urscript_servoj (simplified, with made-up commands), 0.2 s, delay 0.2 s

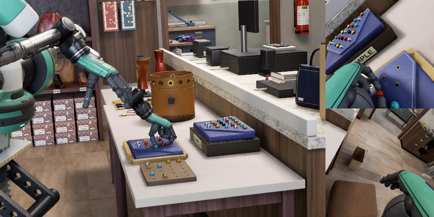R joints 119 58 -85 134 -102 90 -104, 409 -126 328, 0 0 -100, 100 0 0, 96, tips 15 -12 123, 21 106 124, 4 106 125, -13 107 122, -28 104 102. L joints -18 109 -20 101 45 -16 79, 442 523 30, -1 -1 -100, -95 -32 1, 6, tips 19 -31 107, 19 -60 108, 6 -45 63, -10 -43 56, -22 -42 51. Torso joints 238. Camera 790 -1491 590, -16 97 -20, 99 16 -6
right: servoj([2.0826, 1.0071, -1.4901, 2.3421, -1.7716, 1.5658, -1.8122])
right: rq_move(0)
right: set_thumb([0.015, -0.012, 0.123])
right: set_index([0.021, 0.106, 0.124])
right: set_middle([0.004, 0.106, 0.125])
right: set_ring([-0.013, 0.107, 0.122])
right: set_little([-0.028, 0.104, 0.102])
left: servoj([-0.3146, 1.9103, -0.3445, 1.7604, 0.7859, -0.2828, 1.3717])
left: rq_move(239)
left: set_thumb([0.019, -0.031, 0.107])
left: set_index([0.019, -0.060, 0.108])
left: set_middle([0.006, -0.045, 0.063])
left: set_ring([-0.010, -0.043, 0.056])
left: set_little([-0.022, -0.042, 0.051])
set_torso([0.238])

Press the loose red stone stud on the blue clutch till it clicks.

left: servoj([-0.2998, 1.9500, -0.3637, 1.7683, 0.8173, -0.2666, 1.3744])
left: rq_move(223)
left: set_thumb([0.018, -0.027, 0.107])
left: set_index([0.018, -0.066, 0.108])
left: set_middle([0.006, -0.045, 0.069])
left: set_ring([-0.010, -0.041, 0.062])
left: set_little([-0.022, -0.039, 0.057])
